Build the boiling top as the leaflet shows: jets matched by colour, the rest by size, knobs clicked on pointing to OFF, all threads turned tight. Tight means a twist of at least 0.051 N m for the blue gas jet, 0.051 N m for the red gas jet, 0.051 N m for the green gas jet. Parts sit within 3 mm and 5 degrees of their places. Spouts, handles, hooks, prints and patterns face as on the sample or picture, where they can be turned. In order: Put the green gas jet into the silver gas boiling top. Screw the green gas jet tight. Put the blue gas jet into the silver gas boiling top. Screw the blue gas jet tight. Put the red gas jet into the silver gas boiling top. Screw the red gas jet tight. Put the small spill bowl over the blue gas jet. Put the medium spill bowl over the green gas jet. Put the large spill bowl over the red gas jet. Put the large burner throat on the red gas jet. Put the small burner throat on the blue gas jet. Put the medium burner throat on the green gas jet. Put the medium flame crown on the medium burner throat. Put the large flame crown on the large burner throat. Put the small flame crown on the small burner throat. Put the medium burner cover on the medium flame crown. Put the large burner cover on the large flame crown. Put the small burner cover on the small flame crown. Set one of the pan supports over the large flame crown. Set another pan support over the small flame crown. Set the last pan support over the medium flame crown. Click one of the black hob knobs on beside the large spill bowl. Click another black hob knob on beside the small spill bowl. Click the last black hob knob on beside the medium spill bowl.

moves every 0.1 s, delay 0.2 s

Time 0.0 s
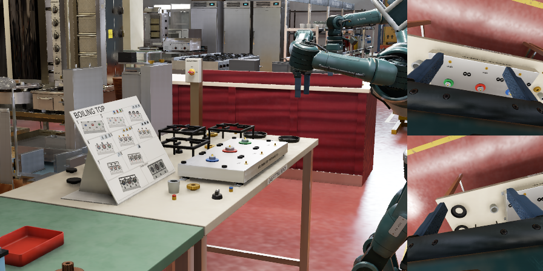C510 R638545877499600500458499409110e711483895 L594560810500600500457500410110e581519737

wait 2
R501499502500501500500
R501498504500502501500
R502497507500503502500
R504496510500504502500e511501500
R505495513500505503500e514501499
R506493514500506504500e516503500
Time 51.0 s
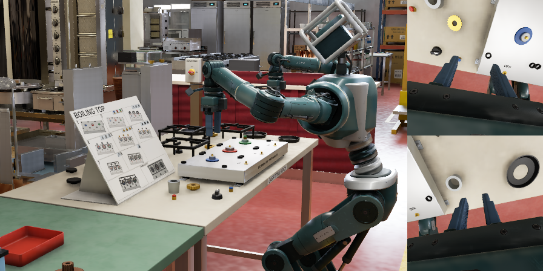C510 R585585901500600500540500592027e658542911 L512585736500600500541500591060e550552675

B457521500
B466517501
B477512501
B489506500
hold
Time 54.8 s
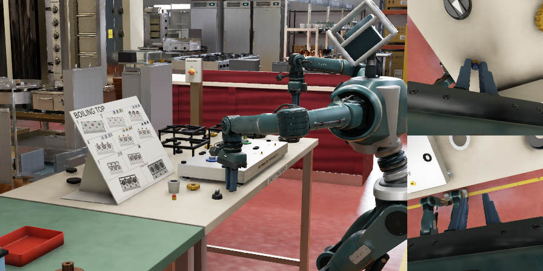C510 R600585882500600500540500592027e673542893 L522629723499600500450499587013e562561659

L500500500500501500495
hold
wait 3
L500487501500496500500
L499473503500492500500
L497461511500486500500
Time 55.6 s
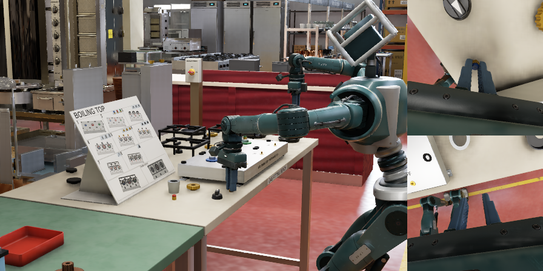C510 R600585882500600500540500592027e673542893 L522628723499600500450500587012e562561659

L494458521500479499500
L490464534500474499500e478484527
L488474543500471500500e475484534
L487484549500469500500e474488540
L486491551501468500500e475491545
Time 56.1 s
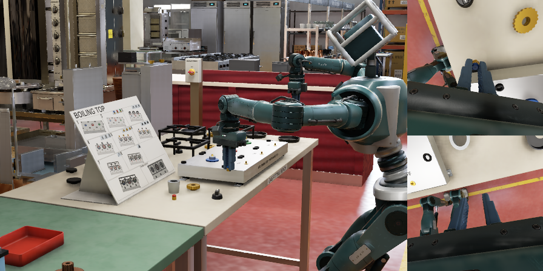C510 R600585882500600500540500592027e673542893 L519610734500600500424500565012e554554669

L485496553501469500500e478492547
L485499553500470501500
L486501551500472501500
L487501548500476501500
L489500539501482500500
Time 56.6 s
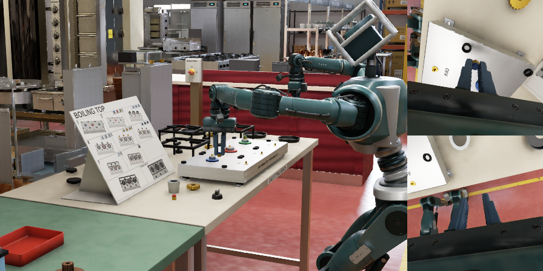C510 R600585882500600500540500592027e673542893 L512606761500600500401500514012e543551695

L492500529501488500500
L495500515501494500500
L498500506
hold
hold
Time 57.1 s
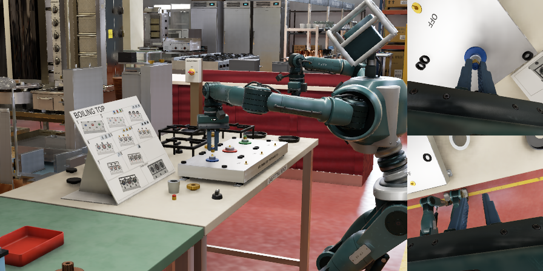C510 R600585882500600500540500592027e673542893 L508606776500600500401500490012e541551708

L500500500500499500500
L500502500500496500500
L500504501500493500500
L500505501500494500500
L500504500
L500504499
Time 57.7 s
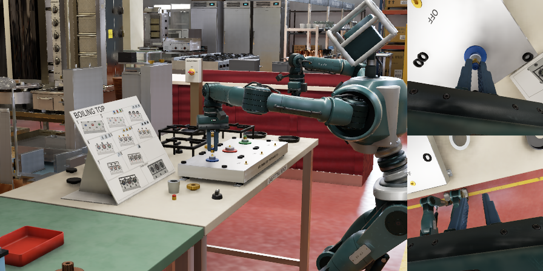C510 R600585882500600500540500592027e673542893 L508607777500600501401500483012e541551708

L500505499
L500505500
L500505500
hold
hold
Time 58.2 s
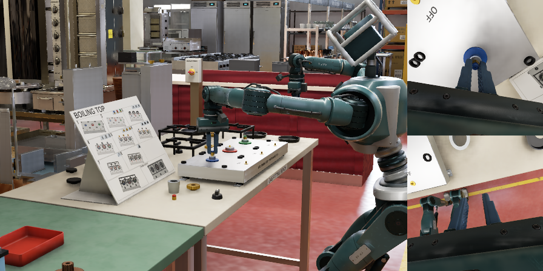C510 R600585882500600500540500592027e673542893 L507609777500600501402500482012e540552708

hold
L501503500500508500500
L501503500500518500500
L500503500500533500500
L500502500500546500500
L500502500500552500500
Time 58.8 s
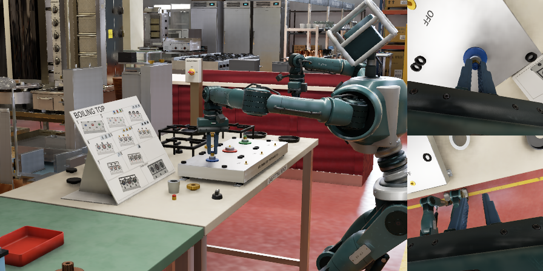C510 R600585882500600500540500592027e673542893 L508609777499600501400499500012e540553708

L500502500500553500500
L500502500500554500500
L500502500500554500500
L500502500500554500500
L500502500500553500500e500500500
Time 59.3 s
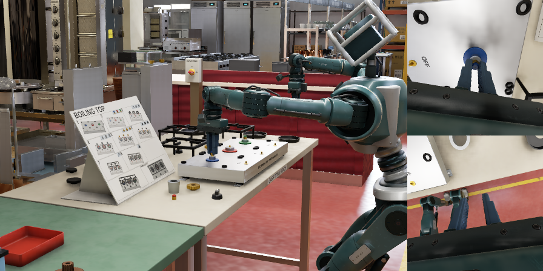C510 R600585882500600500540500592027e673542893 L508609776500600501440499580012e540555708

L500502501500554500500
L500502501500554500500
L500502501500554500500
L500502501500554500500
L500502501501554500500
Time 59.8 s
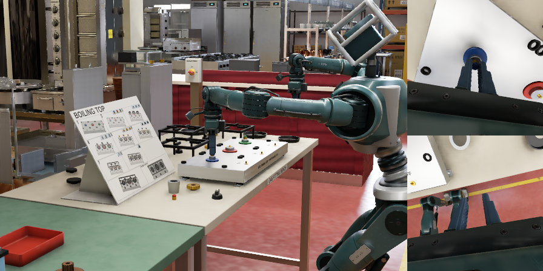C510 R600585882500600500540500592027e673542893 L508610776500600500531500595012e540555708

L500502501501554500500
L500502501501554500500
L500502501500553500500
L500502502500553500500
L500502502501554500500
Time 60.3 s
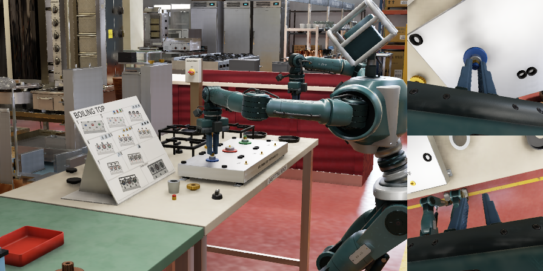C510 R600585882500600500540500592027e673542893 L508610776500600500596500529012e540556708

L500502502501555500500e500498500
L500502501500554500500
L501502501500554500500
L501502501500554500500
L501502501500554499500
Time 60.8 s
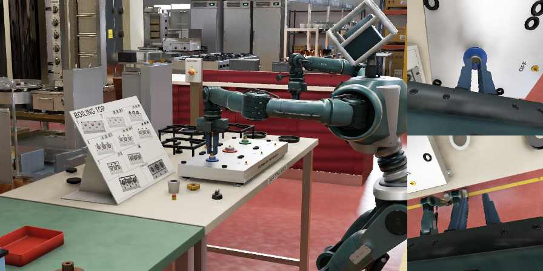C510 R600585882500600500540500592027e673542893 L507610776499600500579501438012e540556708

L501502501500554499500
L501502501500554499500
L501502501500554500500
L501502501500553500500
L501502501500554499500
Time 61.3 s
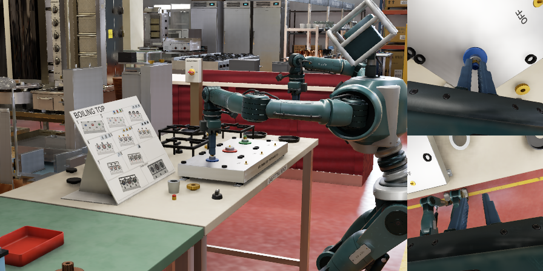C510 R600585882500600500540500592027e673542893 L507610776500600500494500400012e540557708

L501502501500554499500
L501501500500550500500
L501501500500533500500
hold
hold
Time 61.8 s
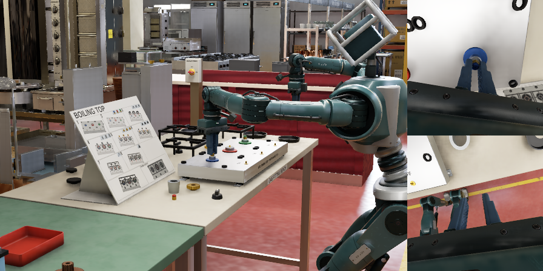C510 R600585882500600500540500592027e673542893 L507610777500600501418500443012e540558708

hold
L501501500500500500511
hold
hold
hold
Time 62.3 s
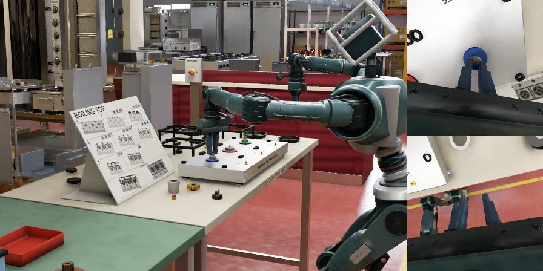C510 R600585882500600500540500592027e673542893 L508610777500600500415500447023e540558708

L499500500500488500500
L499500500500467500500
L500500500500451500500e500495501
L500500500500446500500
L500500500500445500500
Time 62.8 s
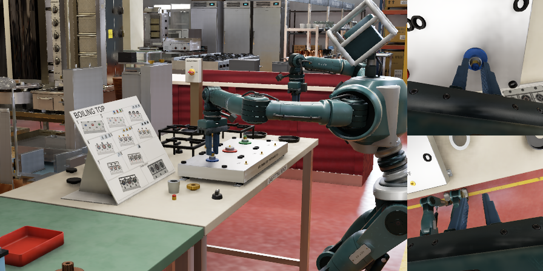C510 R600585882500600500540500592027e673542893 L508610777500600500443500418023e540558708

L500500500500445499500
L500500500500445500500
L500500500500444500500
L500500500500444500500
L500500500500444500500
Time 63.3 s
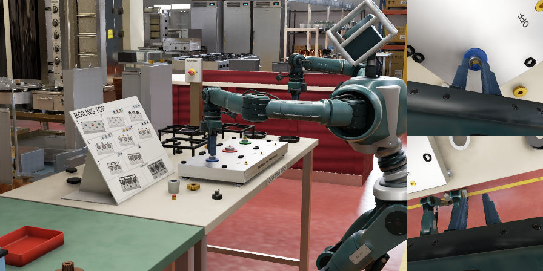C510 R600585882500600500540500592027e673542893 L508610777500600500538500407023e540557708

L500500500500445500500
L500500500500445500500
L500500500500445500500
L500500500500445500500e500494501
L500500500500445500500
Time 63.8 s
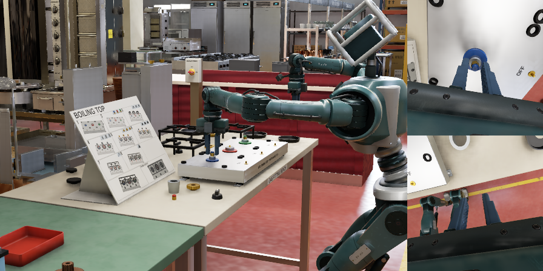C510 R600585882500600500540500592027e673542893 L508610777500600500598500482023e540557708

L500499500500444500500
L500500500500444500500
L500500500500445500500
L500500500500445500500
L500500500500444500500
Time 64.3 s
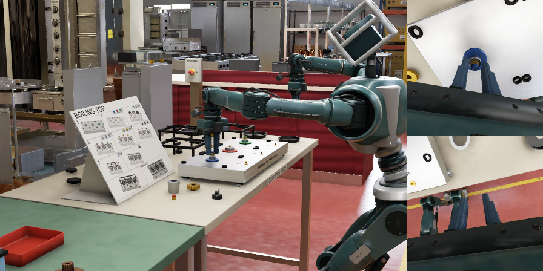C510 R600585882500600500540500592027e673542893 L508610777500600501568499573023e540555708

L500500500500445500500
L500500500500445500500
L500500500500445500500
L500500500499445500500
L500500500500444499500e500495502
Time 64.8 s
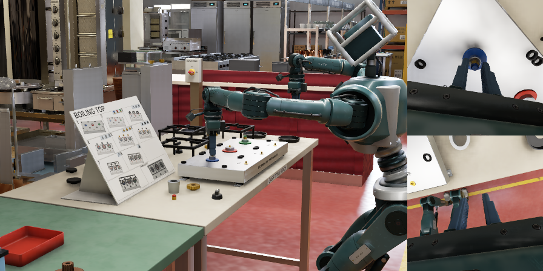C510 R600585882500600500540500592027e673542893 L508610777500600501475499597023e540555708

L500500500500444499500
L500500500500456500500
L500500500500476500500
L500500501500491500500
hold
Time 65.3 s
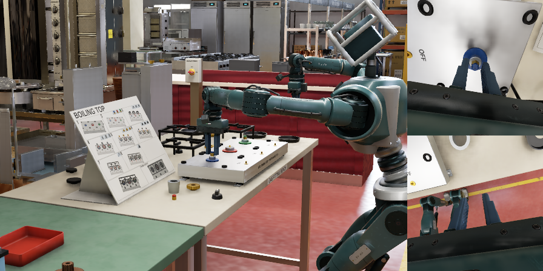C510 R600585882500600500540500592027e673542893 L508610777500600501413500549023e540553708

hold
hold
L500500500500500500486
hold
hold
hold
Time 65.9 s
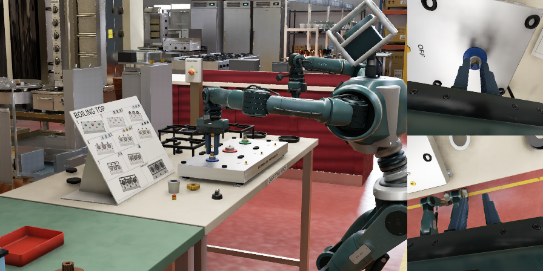C510 R600585882500600500540500592027e673542893 L508610777500600501412500547013e540553708

hold
L500500500500500500496
L500500500500504500500
L500500500500512500500
L500501500500525500500
L500501500500540500500
L500501500500550500500
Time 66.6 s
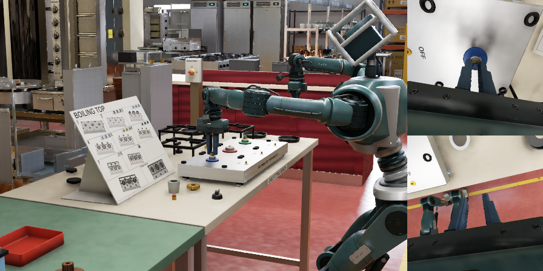C510 R600585882500600500540500592027e673542893 L508610777500600500418500557012e540554708

L499501500500554500500
L499500500501554500500
L499500500501554500500
L499500501501554501500
L499500501501554501500
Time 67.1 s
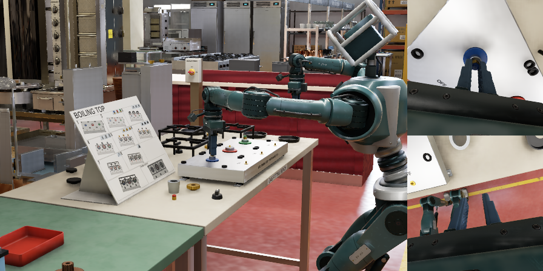C510 R600585882500600500540500592027e673542893 L508610776501600500495500600012e540555708

L499500501501555500500
L499500501501555500500e500499500
L499500502501554500500
L499500502501554501500
L500500502501554500500
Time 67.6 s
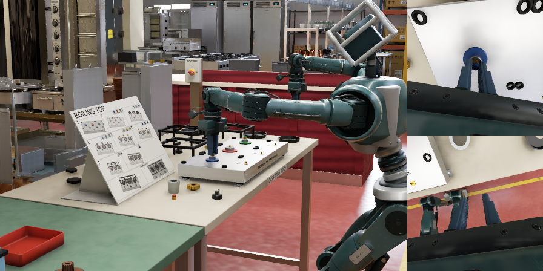C510 R600585882500600500540500592027e673542893 L508610776500600500580500560012e540556708

L500500502501554500500
L500500502501555500500
L500500502501555500500
L501500502501555500500
L501500502501554500500
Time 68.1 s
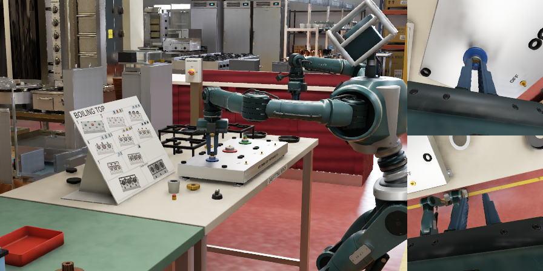C510 R600585882500600500540500592027e673542893 L507610776500600500590500457012e540557708

L501500502501554500500
L501500502500555500500
L501500501500555500500e500499500
L501500501500555499500
L502500501500554499500
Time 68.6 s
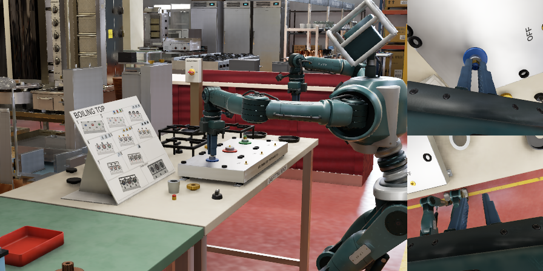C510 R600585882500600500540500592027e673542893 L507610776499600500524500403012e540558708

L502500501500554500500
L501500501500554500500
L501500500500554499500
L501500500500543499500
L501500500500522500500
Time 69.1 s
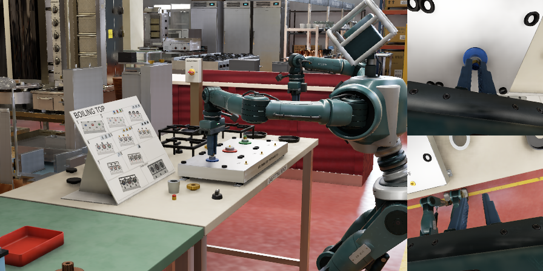C510 R600585882500600500540500592027e673542893 L507610777500600501426500432012e540559708

L501500500500506500500
hold
hold
L501500500500500500510
hold
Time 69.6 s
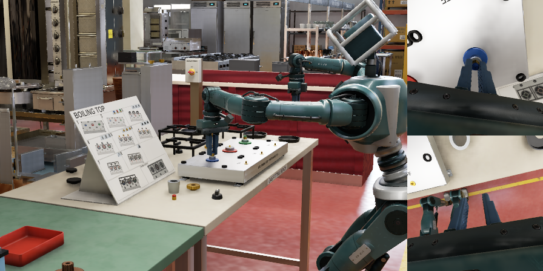C510 R600585882500600500540500592027e673542893 L507610777500600501414500448012e540559708

hold
hold
L500500500500488500500
L500499500500467500500
L500499500500451500500e500495501
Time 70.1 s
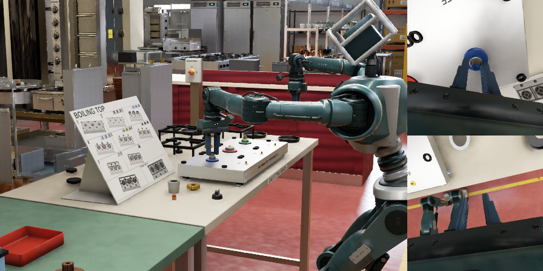C510 R600585882500600500540500592027e673542893 L508610777500600501418500443022e540559708

L500500500500445500500
L500500500500444500500
L500500500500445499500
L500500500500445500500
L500500500500445500500
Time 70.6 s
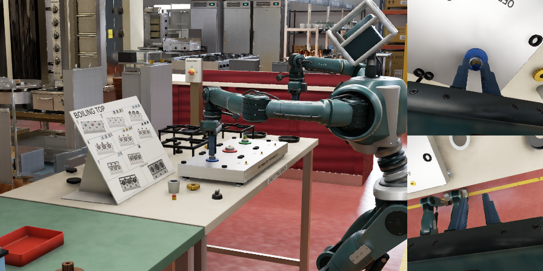C510 R600585882500600500540500592027e673542893 L508610777500600501498501400022e540557708

L500500500500444500500
L500500499500444500500
L500500500500445500500
L500500500500445500500
L500500500500445500500e500495501
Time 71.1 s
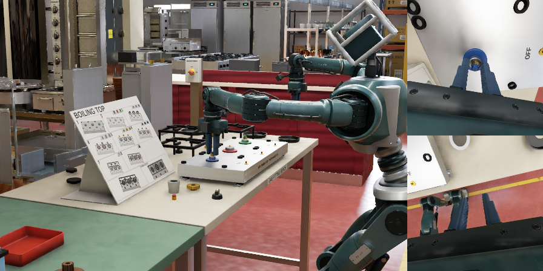C510 R600585882500600500540500592027e673542893 L508610777500600500583500445022e540557708

L500500500500445500500
L500500500500445500500
L500501500500444500500
L500500500500444500500
L500500500500445500500
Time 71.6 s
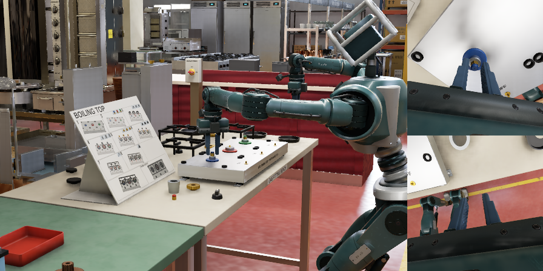C510 R600585882500600500540500592027e673542893 L508610777500600500592500540022e540556708

L500500500500445500500
L500500500500445500500
L500500500500445500500
L500500500500445500500e500496501
L500500500500445500500
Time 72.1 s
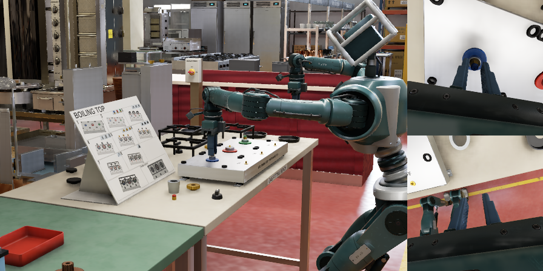C510 R600585882500600500540500592027e673542893 L508610777500600501516499599022e540556708

L500499500500444500500
L500500500500445500500
L500500500500445500500
L500500500500455500500
L500500500500475500500
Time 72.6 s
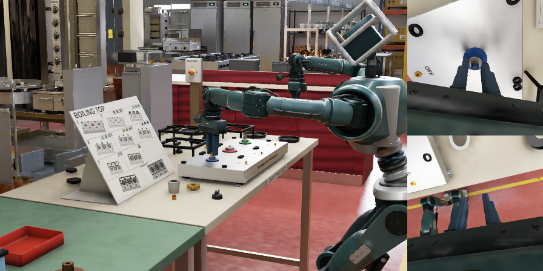C510 R600585882500600500540500592027e673542893 L508610777500600501426499567022e540554708

L500500500500491499500
hold
L500500500500500500500
hold
L500500500500500500487
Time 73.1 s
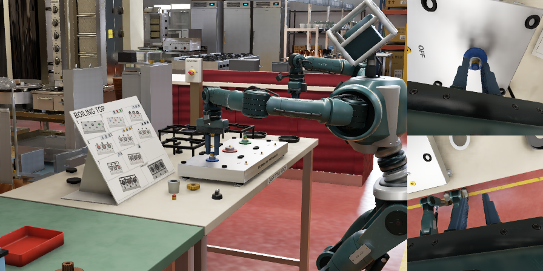C510 R600585882500600500540500592027e673542893 L508610777500600501412500548022e540554708

hold
hold
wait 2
L500500500500500500496
L500500500500504500500
L500501500500512500500
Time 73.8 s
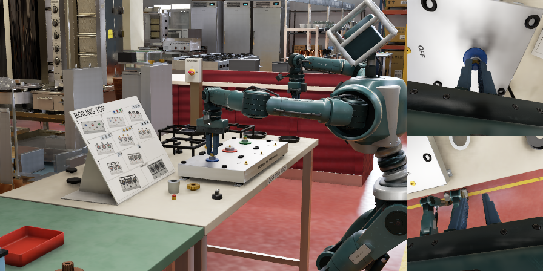C510 R600585882500600500540500592027e673542893 L508610776500600501412500548012e540554708

L500501500500525500500
L500501500500540500500e500500500
L500501500500550500500
L500501500500554500500
L500501501500554500500
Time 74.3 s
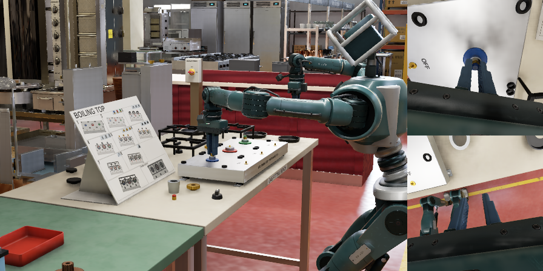C510 R600585882500600500540500592027e673542893 L508610776500600501441500581012e540555708

L500501501500554500500
L500501501500554500500
L500501501501554500500
L500501501501554500500
L500501501501554500500
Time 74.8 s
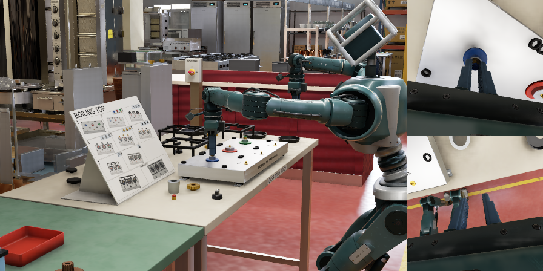C510 R600585882500600500540500592027e673542893 L508610776500600500534500594012e540556708

L500501501501554500500e500498500
L500501501501555500500
L500501501500554500500
L500501501500554500500
L500500501501554500500
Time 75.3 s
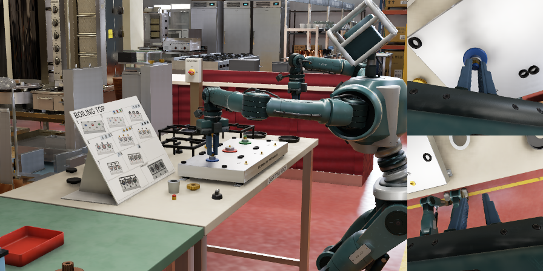C510 R600585882500600500540500592027e673542893 L508610776500600500597500524012e540556708

L500500501501555500500
L500500501500555500500
L501500501500554500500
L501500501500554500500
L501500501500554500500
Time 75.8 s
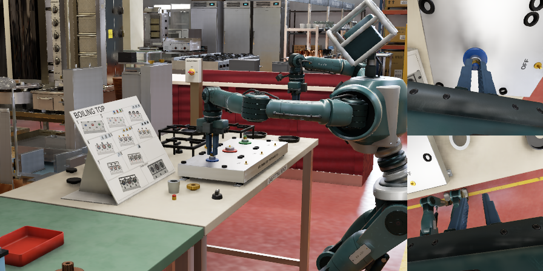C510 R600585882500600500540500592027e673542893 L507610776500600500574500433012e540557708

L501500501500554500500
L501500501500554499500
L501500501500555499500
L501500501500554500500
L501500501501554500500
